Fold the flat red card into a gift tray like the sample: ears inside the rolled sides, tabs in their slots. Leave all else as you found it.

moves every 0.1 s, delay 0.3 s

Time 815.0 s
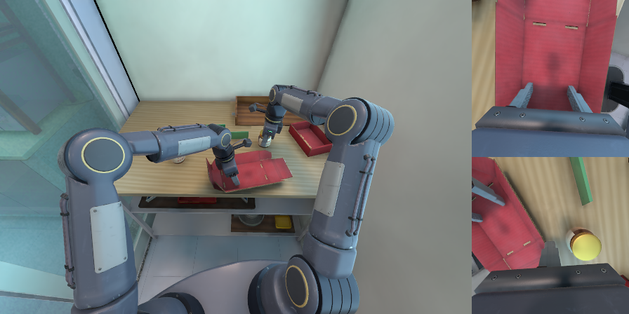C547 R533638394484599497525507597000e562554323 L501649361524597505522500402070e440558305

R502497459499509500500
R491496466498509499500
R482497474498509499500
R477498484498509500500
R479500492498509500500
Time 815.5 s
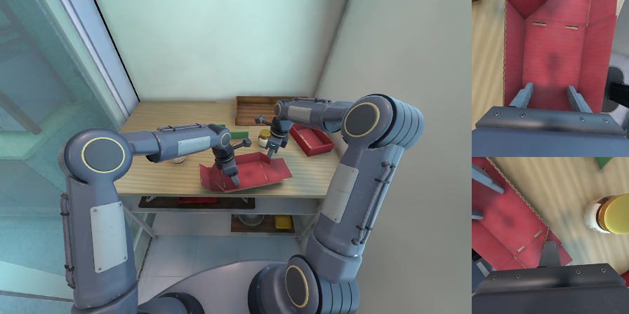C547 R537642379486599498542508590000e565548315 L501649361524597505522500402070e439558305

R497501495499509500500
R520501494499509500500
R537498486499509500500
R543495476498509500500
R540492466499509500500
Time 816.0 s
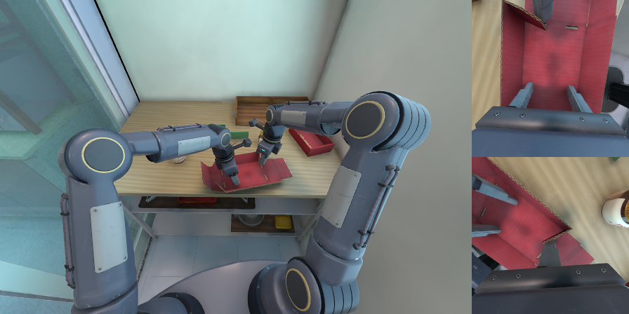C547 R531642372487599497556510582000e563545311 L501648361524597505522500402070e440558305

R535492459499509500500
R523495452499509499500
R511500452498509499500
R494507462498509499500
R482511481498509500500
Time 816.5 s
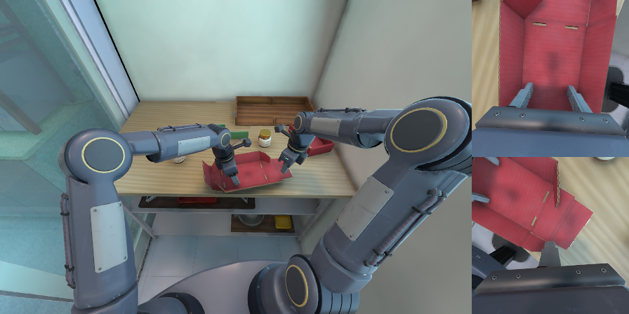C547 R550639357486599498569511572000e570539297 L501649361524597505522500402070e439558306

R480508508498509500500
R485502529498509500500
R486498538499509500500
R483499535499509500500
R478497526499509500500
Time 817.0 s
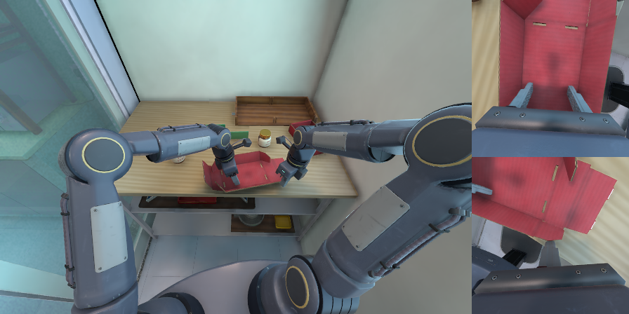C547 R546642348487599497580513559000e571536289 L501649361524597505522500402070e439558306

R473497517499510500500
R472498505499510499500
R478500499499509499500
R498501511500508499500
R520502526500508498500
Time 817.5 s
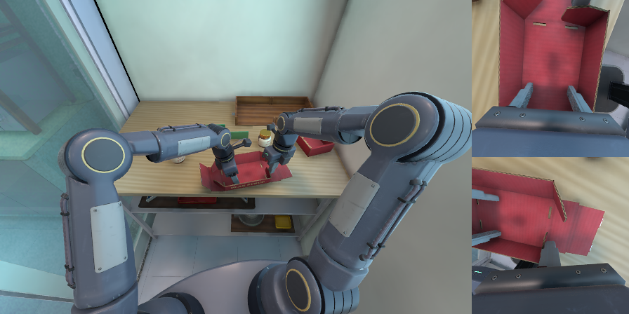C547 R535641362486599497589514544000e566540302 L501648361524597505522500402070e439558305

R539503526501508496500
R547504517501508493500
R551506511502508492500
R548509510502506492500
R539510508501504494500
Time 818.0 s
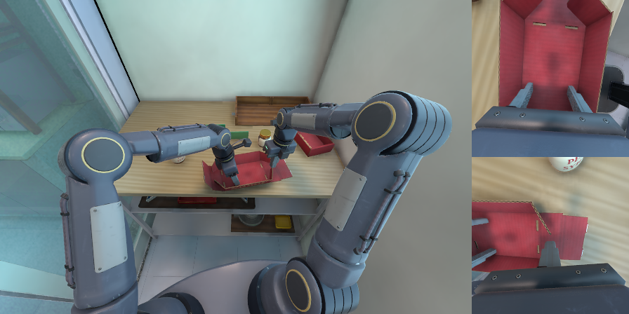C547 R542642370491600498595509530000e563542307 L501648361524597505522500402070e439558305

R526508505501503496500
R514505503
hold
R500499499500500499500
R499499499
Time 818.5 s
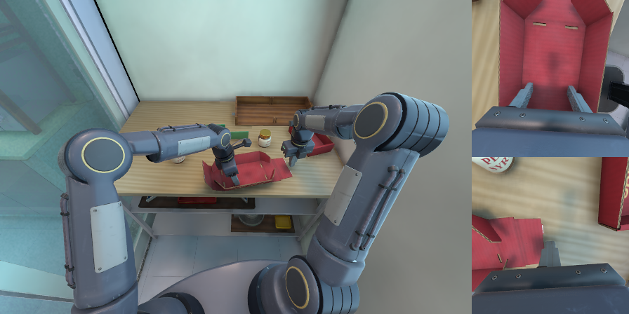C547 R562647374501600501598499522000e566544309 L501648361524597505522500402070e439558305

hold
hold
hold
R496505498
R492509497
R489508497
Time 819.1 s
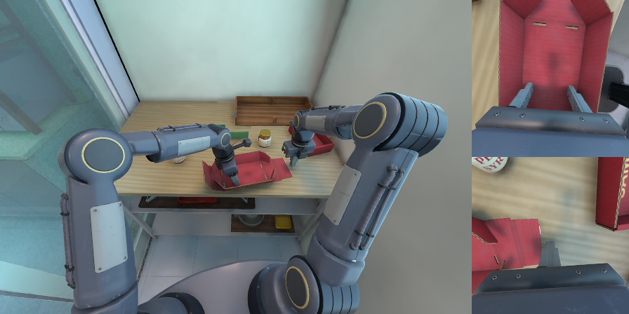C547 R562647374502600501598498522000e566544309 L501648361524597505522500402070e439558305

R489502497
R491495497
R493490498
R497491499
R501497499
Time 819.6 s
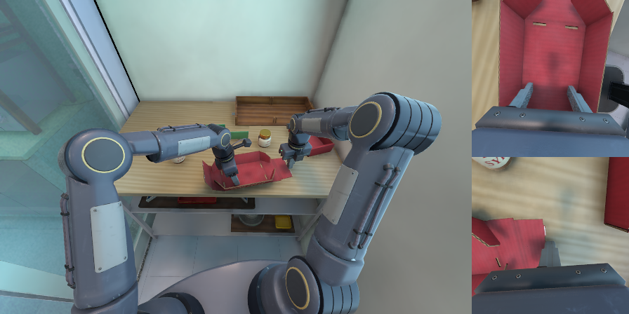C547 R559650374503600501598497521000e564544310 L501649361524597505522500402070e439558306

R503505500
R501509500
R496506499
R492501497
R492493497
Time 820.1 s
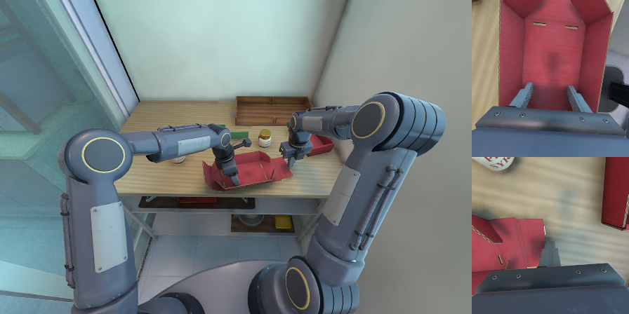C547 R560648374502600501598497522000e565544310 L501648361524597505522500402070e439558306

R491486497
R490479496
R489477496
R487476496
R484477495
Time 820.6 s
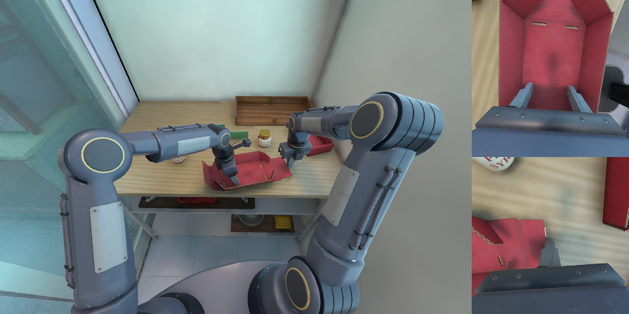C547 R559647373503600501598497521000e564544309 L501649361524597505522500402070e439558305

R480483494
R478491494
R477499494
R477505494
R477508494
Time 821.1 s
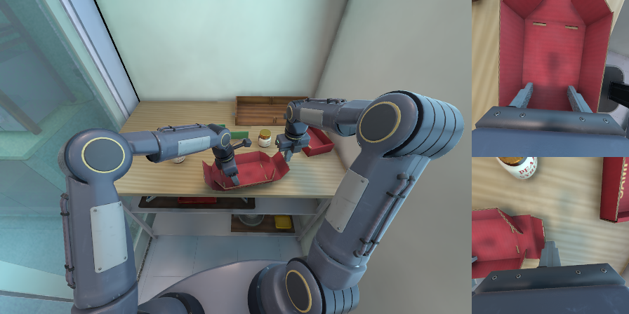C547 R553636372503600501598497521000e563540304 L501649361524597505522500402070e439558305

R483508495
R500498499
R518490503
R533493507
R536505507
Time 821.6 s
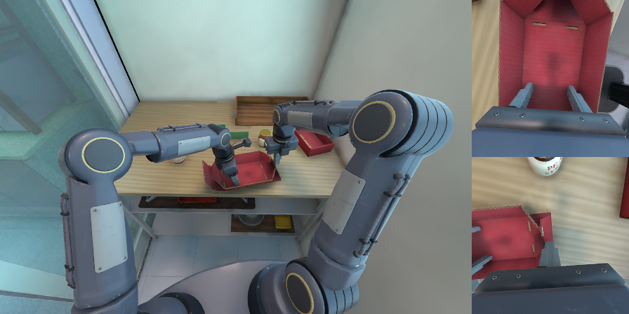C547 R543638370503600501598497522000e561540305 L501649361524597505522500402070e439558306

R527527505
R514541503
R500534500
R491516497
R481504495
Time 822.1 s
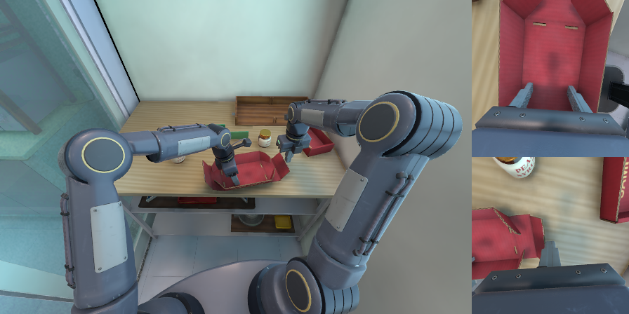C547 R556640373502600501598498522000e564542306 L501648361524597505522500402070e439558306

R474500494
R475500494
R482500495
R490500497
hold
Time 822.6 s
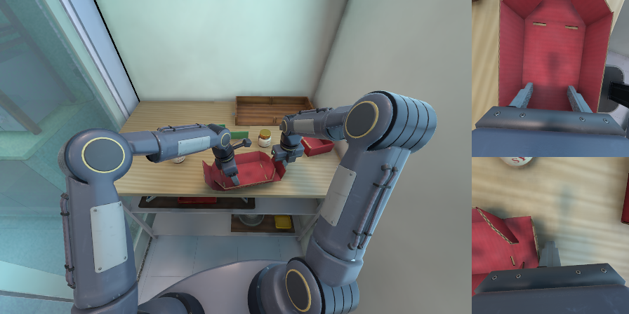C547 R550650371502600501598498522000e561544310 L501649361524597505522500402070e439558305

hold
R493494498
R491488497
R489484497
R487484497
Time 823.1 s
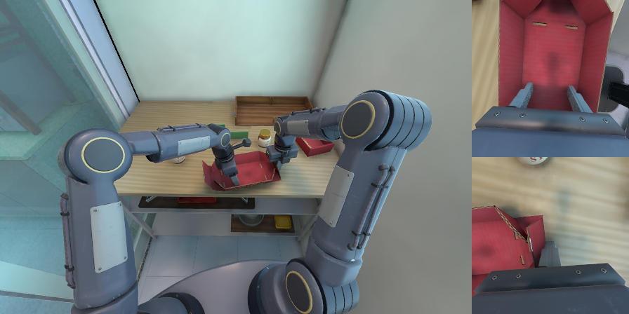C547 R546650371503600501598497522000e560543310 L501649361524597505522500402070e439558305

R485485496
R483487496
R481491495
R480494495
R480499495
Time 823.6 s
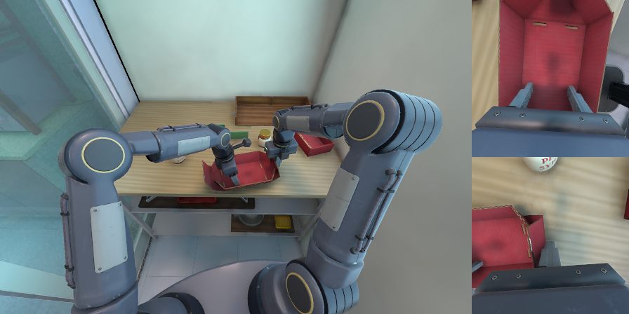C547 R544642370503600501598496522000e559541307 L501649361524597505522500402070e439558305

R484501496
R490502497
hold
hold
hold
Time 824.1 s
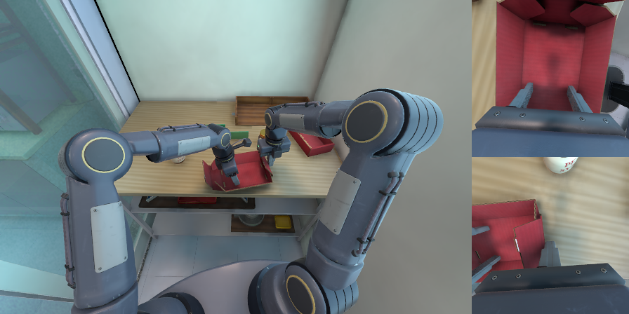C547 R536639368503600501598497522000e558540305 L501648361524597505522500402070e439558306

R513501502
R528503505
R538507508
R536509508 L498508498500500501506
R527510505 L496500498500500502500e499501501
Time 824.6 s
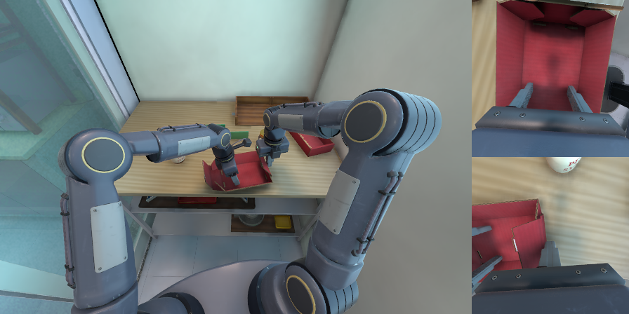C547 R537640369502600501598498522000e558540306 L501648361524597505522500402070e439558306

R516509502 L493489498499500504520
R507505500 L488475497499500507500
L484464495499501509519
L475467493498500512500
L469476492497500513505
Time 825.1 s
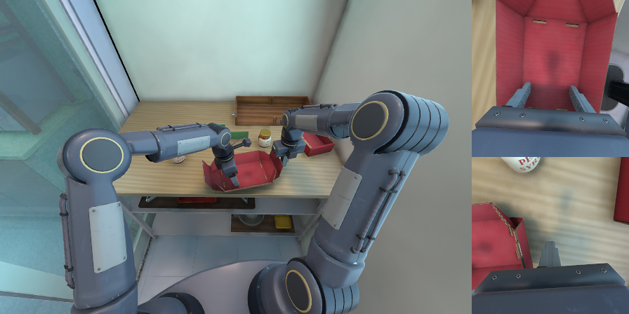C547 R552644371502600500598498522000e563542307 L500647360521598504522500402086e439558304

L471489493497500510500
L477496494498500507500
L486500496
hold
hold
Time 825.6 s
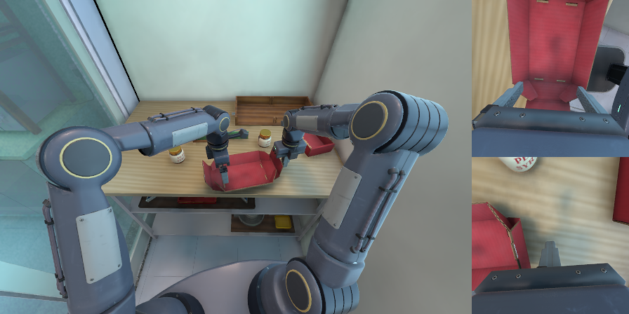C547 R552645371502600501598498522000e563542307 L488634358503600501522500402109e440551298

hold
hold
hold
L499500498
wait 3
R499489499500494501500 L494492497500492500461
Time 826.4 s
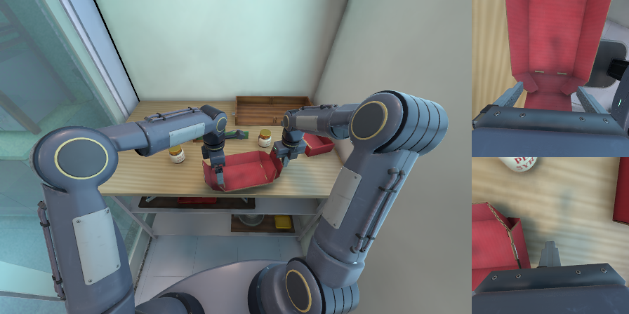C547 R552645371502600501598498522000e563542307 L485634357500600500522500402109e439551298

R499478499500486501500 L488484496500483500460
R498468499500479501500 L483482494500474500460
R496465499500474501510 L480486493500469500460
R493466498499469501500 L477491494500466500460
R490470497499465500530 L475495494500465500460
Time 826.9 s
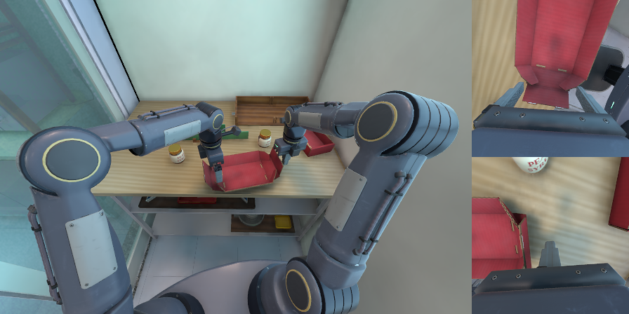C547 R552639371501600501594499534000e564541305 L482630356500600500537500407099e438549295

R487477497500464499500 L476498494500466500460
R484483496500463500540 L478499494500466500460
R481490495500463500537 L483500495500465500460
R480497494500463500540 L488504496500465500472
R478501494500463500539 L493514497500465500500
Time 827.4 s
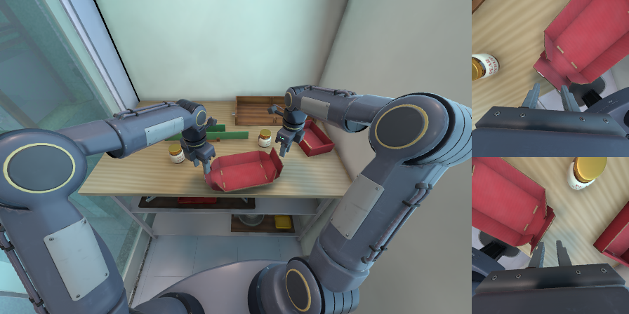C547 R548625371500600500560500580030e566539299 L470627353500600500583500445035e435544288

R478504494500464500539 L496525498500466500500
R482512495500469500500 L500532499500471500500
R488520496500477500514 L502531500500477500500
R493523498500485500500 L504526500500485500500
R497521498500491500500 L505519500500492500500
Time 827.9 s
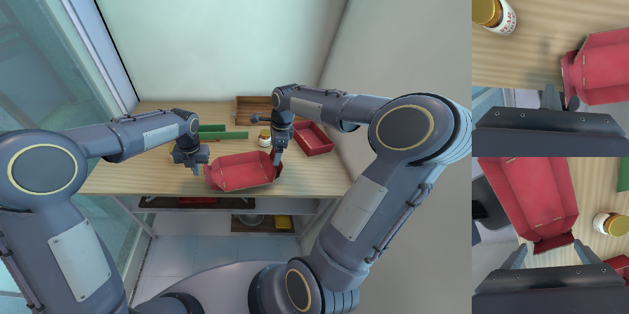C547 R537624368500600500499500600102e566539300 L466634352500600500600500503000e437542286

R499512498 L503510500
R500504499
R499499499501500500500 L500499499
hold
L500499499
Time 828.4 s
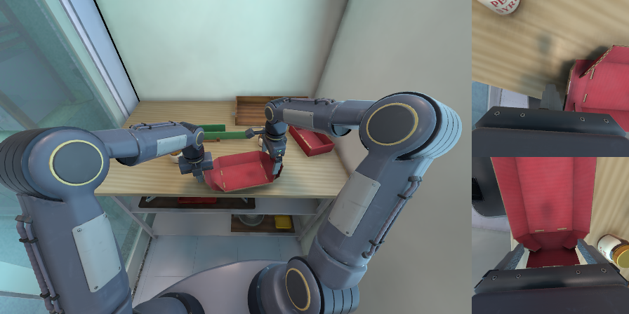C547 R535634367500600500478500598109e565541304 L467645352500600500598500522000e441545291

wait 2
R505505500
R508509501500500502500 L501499500
R506509501498500508500 L507499501
R500504499496500515496 L514498502
R495501498496500519500 L521496504
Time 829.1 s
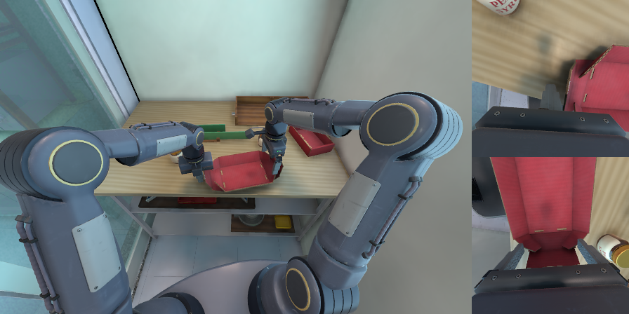C547 R535634368500600500478500598109e566541304 L467645352500600500598500522000e441545291

R492501497496500520488 L525494505
R490502497496500518500 L526492505
R491503497496500514488 L523491504
R491504497497499509500 L522494504
R493506497499499504483 L517498503
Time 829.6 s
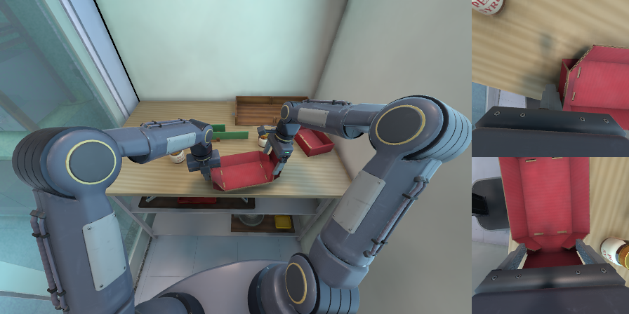C547 R535636368476597495478499598097e572543305 L475643354500600500598500522000e445546293

R492507496500499499500 L509499501
R492507496501500495480
R493508496501500492500
R495508497501500491483
R496508497501500491500
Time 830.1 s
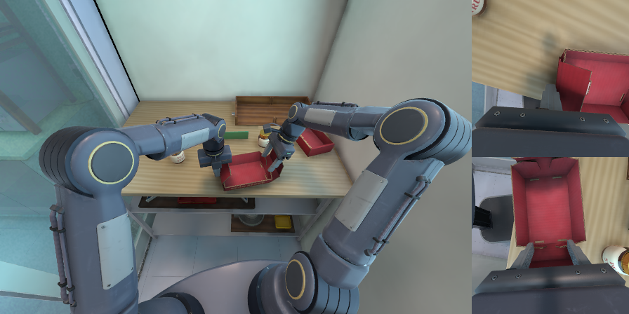C547 R532636368464593493478499598068e574545306 L484640356500600500598500522000e450547295

R497506498502500492500
R498506498501500494500
R499506498500500496500
R499506498
hold
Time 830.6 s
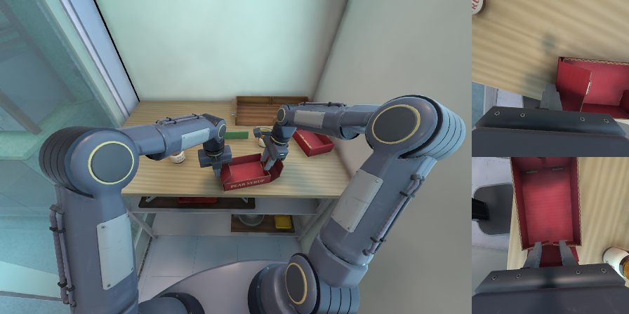C547 R531638367477597495478499598036e570544306 L484640356500600500598500522000e450547295

hold
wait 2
R499506497 L485500496501500498515
L470499493501500496524
L465491492501500494500
R499506497 L474482494501500493530
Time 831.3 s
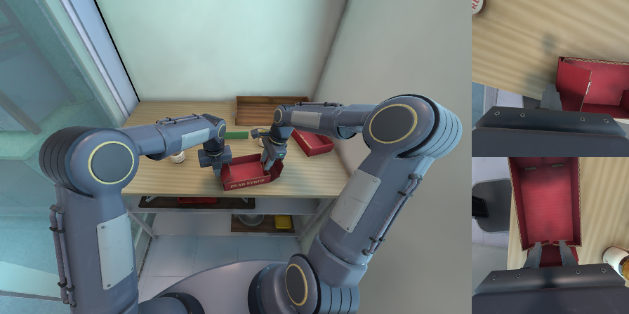C547 R531639367480598496479500598036e569544306 L484641356500600500598500522000e450547295

L491482497502500492500
L508489501502500490525
L516497503503500486500
L516503503504500484505
L515508503504500483500
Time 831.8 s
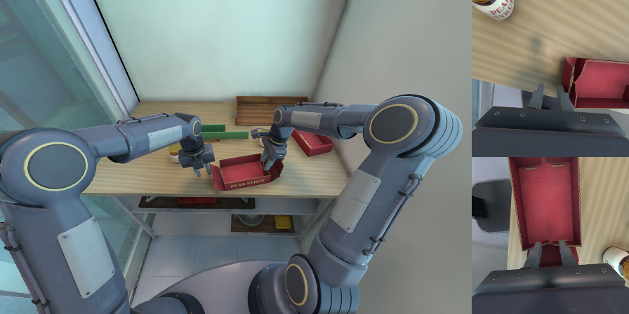C547 R531639367480598496479499598036e570544306 L472636354510599502597489522030e438543288

L516510503504500484497
L516507503503500489500
L516503503501500493493
L517500503500500498500
L517499503
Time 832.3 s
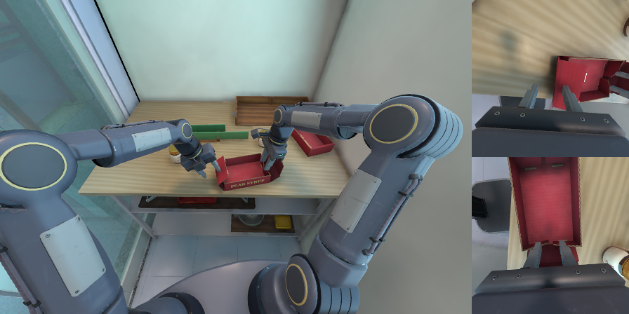C547 R531639367480598496479499598036e569543306 L480637356536593508591463520049e430545289

L516499503
L514500502499500502500
L510504501498500508500
L507507501497500515500
L504510500496500518500
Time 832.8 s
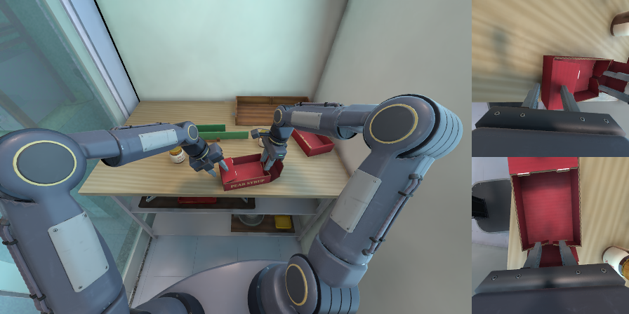C547 R531639367480598496479499598036e569543306 L488638358541591509588458520041e432547292

L502510500496500518494
L499509499497500515500
L498509499498500511489
L497509498498500510500
L498510499498500509493
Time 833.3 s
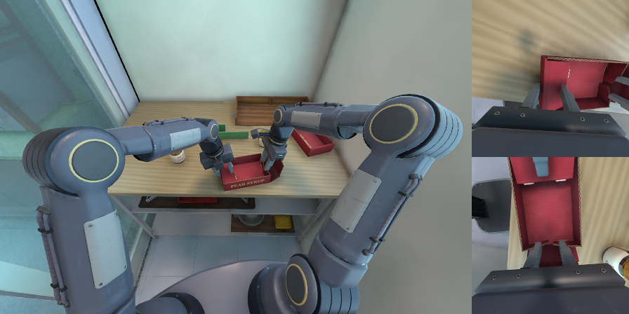C547 R531639367480598496479499598036e569543306 L492641358520598504596480521042e446548295

L498509499498500509495
L499509499498500509497
L498507499499500507500
L498505498499500505500
hold
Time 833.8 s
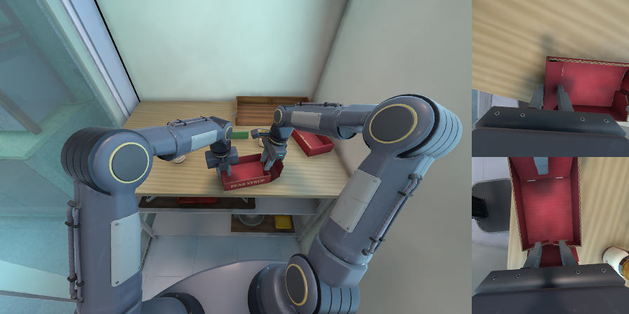C547 R531639367480598496479499598036e569544307 L490644358501600500598499522025e455550297

hold
hold
hold
L499502499500500500495
L498502498500500499500
L497502498
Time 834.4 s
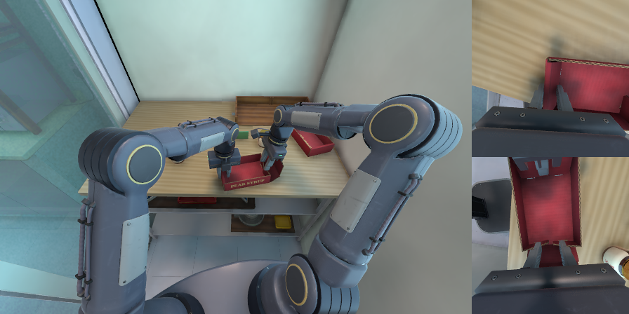C547 R530639367480598496479500598036e569544307 L490645358494600499597506522024e459551298

L497502498499500502495
L496502498500500500500
L495502498500500499500
L495503498499500504495
L495503498497500511500
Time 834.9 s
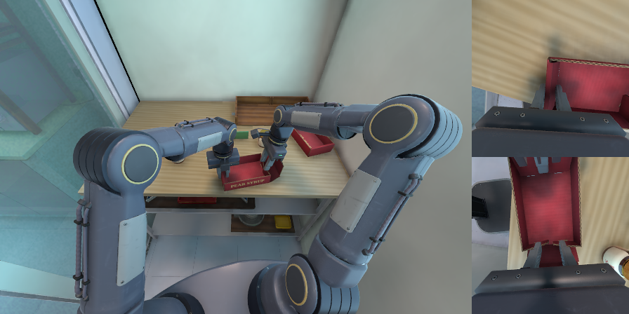C547 R530639367479598496479500598036e569544307 L489645358495600499598505522019e457550298

L494504497496500516495
L494505497496500518500
L494506497496500518500
L493507497496500517495
hold
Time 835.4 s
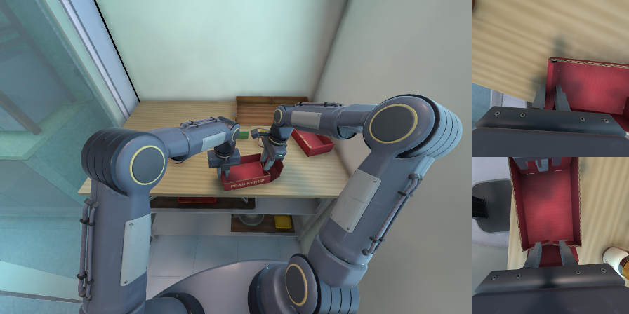C547 R530639367479598496479499598036e569544307 L488645358489599498597511522018e461551298

L494507497497500511500
L494506497497500510504
hold
L494506497498500508504
hold
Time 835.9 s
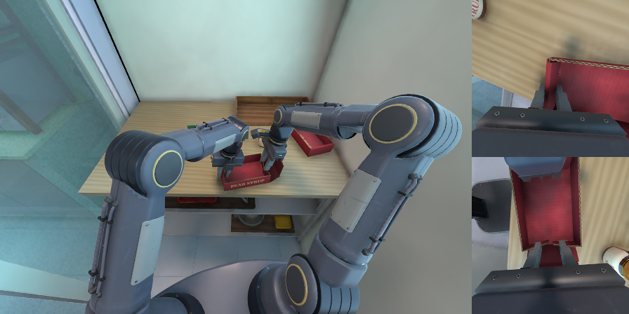C547 R531639368480598496479499598036e569544307 L488645358478597496595523521021e466554299

hold
L495504498499500501500
L495503498501500493500
L497502499502500487504
L500501499503500484504
L500500499503500487500
